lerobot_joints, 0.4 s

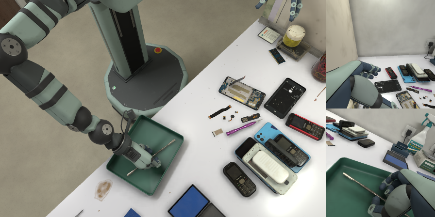R joints 129 59 5 100 -8 1 -39, 527 -356 6, 12 41 -90, 99 -13 7, 9, tips 14 24 91, 15 55 92, 5 36 62, -9 34 56. L joints 140 59 47 121 29 7 4, 532 154 239, 19 -73 -66, -97 -26 1, 81, tips 13 10 103, 18 -89 104, 3 -89 105, -11 -90 102. Torso joints 623. Camera 725 -434 803, -34 25 -91, 70 71 -7
{"right_j1.pos": 128.6, "right_j2.pos": 59.0, "right_j3.pos": 5.2, "right_j4.pos": 99.9, "right_j5.pos": -8.2, "right_j6.pos": 1.0, "right_j7.pos": -39.1, "right_grip.pos": 12, "right_thumb_x.pos": 14.4, "right_thumb_y.pos": 23.7, "right_thumb_z.pos": 90.6, "right_index_x.pos": 14.8, "right_index_y.pos": 54.8, "right_index_z.pos": 92.1, "right_middle_x.pos": 5.0, "right_middle_y.pos": 36.5, "right_middle_z.pos": 62.1, "right_ring_x.pos": -8.8, "right_ring_y.pos": 33.6, "right_ring_z.pos": 55.6, "left_j1.pos": 140.4, "left_j2.pos": 59.2, "left_j3.pos": 47.4, "left_j4.pos": 120.9, "left_j5.pos": 28.9, "left_j6.pos": 7.3, "left_j7.pos": 3.7, "left_grip.pos": 100, "left_thumb_x.pos": 12.6, "left_thumb_y.pos": 10.3, "left_thumb_z.pos": 103.3, "left_index_x.pos": 17.8, "left_index_y.pos": -89.0, "left_index_z.pos": 104.3, "left_middle_x.pos": 3.4, "left_middle_y.pos": -89.5, "left_middle_z.pos": 105.3, "left_ring_x.pos": -10.6, "left_ring_y.pos": -90.1, "left_ring_z.pos": 102.1, "t1.pos": 623.1}

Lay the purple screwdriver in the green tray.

{"right_j1.pos": 141.4, "right_j2.pos": 59.0, "right_j3.pos": 3.3, "right_j4.pos": 106.8, "right_j5.pos": -2.7, "right_j6.pos": 4.4, "right_j7.pos": -37.2, "right_grip.pos": 15, "right_thumb_x.pos": 14.4, "right_thumb_y.pos": 21.7, "right_thumb_z.pos": 90.6, "right_index_x.pos": 14.8, "right_index_y.pos": 56.7, "right_index_z.pos": 92.1, "right_middle_x.pos": 5.0, "right_middle_y.pos": 36.3, "right_middle_z.pos": 61.9, "right_ring_x.pos": -8.8, "right_ring_y.pos": 33.6, "right_ring_z.pos": 55.7, "left_j1.pos": 140.4, "left_j2.pos": 59.2, "left_j3.pos": 47.5, "left_j4.pos": 120.7, "left_j5.pos": 29.0, "left_j6.pos": 7.2, "left_j7.pos": 3.8, "left_grip.pos": 100, "left_thumb_x.pos": 12.6, "left_thumb_y.pos": 10.3, "left_thumb_z.pos": 103.3, "left_index_x.pos": 17.8, "left_index_y.pos": -89.0, "left_index_z.pos": 104.3, "left_middle_x.pos": 3.3, "left_middle_y.pos": -89.5, "left_middle_z.pos": 105.3, "left_ring_x.pos": -10.6, "left_ring_y.pos": -90.1, "left_ring_z.pos": 102.1, "t1.pos": 622.1}
